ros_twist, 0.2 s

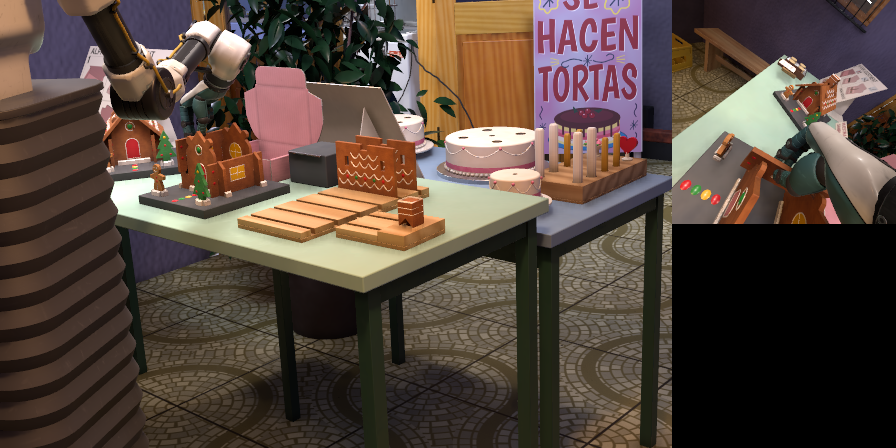R 547 -98 126, -6 8 -99, 47 88 4, 2, tips 15 36 125, 24 53 126, 5 54 125, -10 40 61, -21 38 55. Base. Camera -1359 -1032 536, 91 30 -29, 29 -95 -7

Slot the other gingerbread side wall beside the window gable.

twist: {linear: {x: -0.001, y: 0.000, z: -0.024}, angular: {x: 0.00, y: 0.00, z: 0.00}}
gripper: {position: 0.000}
thumb: {thumb_x: 0.000, thumb_y: 0.000, thumb_z: 0.000}
index: {index_x: 0.000, index_y: 0.000, index_z: 0.000}
middle: {middle_x: 0.000, middle_y: 0.000, middle_z: 0.000}
ring: {ring_x: 0.000, ring_y: 0.000, ring_z: 0.000}
little: {little_x: 0.000, little_y: 0.000, little_z: 0.000}
cmd_vel: {linear: {x: 0.000, y: 0.000}, angular: {z: 0.00}}
